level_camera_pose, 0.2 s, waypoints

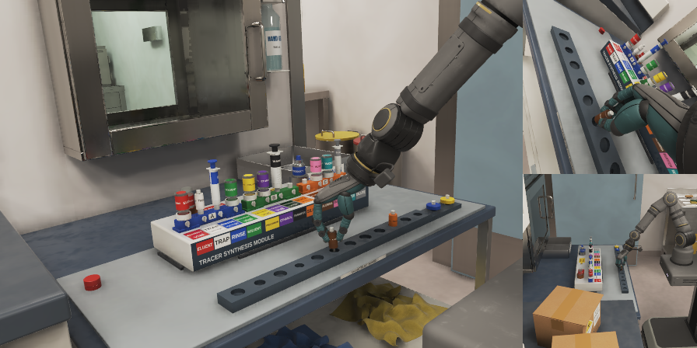R 107 311 756, 0 100 0, -93 0 38, 6, tips 13 30 104, 21 51 105, 4 48 104. Base. Camera 1145, -2 25 97, 100 7 0
R527578439500600500407500538006t500500500i500500500m500500500 B500500500

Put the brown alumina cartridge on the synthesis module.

R526565443500600500409500540000t502521491i497487495m500491495
